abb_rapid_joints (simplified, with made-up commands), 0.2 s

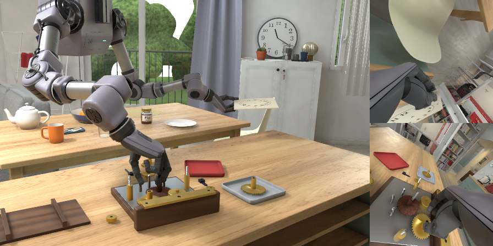R joints 23 49 65 73 -68 -48, 517 -592 945, 2 3 -100, 90 42 3, 26, tips 15 27 124, 22 67 125, 5 68 125, -11 40 64, -27 38 56. L joints 11 10 96 155 50 38, 626 349 998, 86 46 22, -19 -11 97, 0, tips 15 -40 124, 21 -52 125, 5 -53 125, -11 -53 121, -29 -52 109. Torso joints 537. Base. Camera 812 -1417 1301, -23 94 -23, 97 25 2
T_ROB_R: MoveAbsJ [22.6,48.8,64.6,72.7,-68.4,-48.0], v10, fine, tool0;
T_ROB_R: g_MoveTo 25.5;
T_ROB_R: Set_thumb [15.3,26.9,124.4];
T_ROB_R: Set_index [22.3,67.4,125.5];
T_ROB_R: Set_middle [5.0,67.5,125.4];
T_ROB_R: Set_ring [-11.3,40.0,63.8];
T_ROB_R: Set_little [-27.3,38.4,56.4];
T_ROB_L: MoveAbsJ [10.6,10.4,96.3,154.6,50.2,38.0], v10, fine, tool0;
T_ROB_L: g_MoveTo 0.0;
T_ROB_L: Set_thumb [14.7,-40.1,123.6];
T_ROB_L: Set_index [20.9,-52.2,125.1];
T_ROB_L: Set_middle [5.0,-53.0,124.7];
T_ROB_L: Set_ring [-11.3,-52.8,120.7];
T_ROB_L: Set_little [-29.1,-52.2,108.9];
Set_torso [536.5];
Set_base [0.0,0.0,0.0];

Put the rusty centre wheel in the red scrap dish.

T_ROB_R: MoveAbsJ [18.0,51.3,76.5,72.7,-68.7,-38.1], v300, fine, tool0;
T_ROB_R: Set_thumb [15.3,26.6,124.5];
T_ROB_R: Set_index [22.2,66.8,125.8];
T_ROB_R: Set_middle [5.0,67.4,125.4];
T_ROB_R: Set_ring [-11.5,40.4,65.0];
T_ROB_R: Set_little [-27.3,37.6,59.5];
T_ROB_L: MoveAbsJ [10.6,10.5,96.3,154.6,49.9,38.4], v10, fine, tool0;
T_ROB_L: Set_thumb [26.0,-89.2,86.6];
T_ROB_L: Set_index [17.9,-23.2,107.6];
T_ROB_L: Set_middle [5.0,-39.8,117.6];
T_ROB_L: Set_ring [-11.3,-44.2,116.5];
T_ROB_L: Set_little [-30.2,-50.5,108.6];
Set_base [0.0,-0.1,0.0];
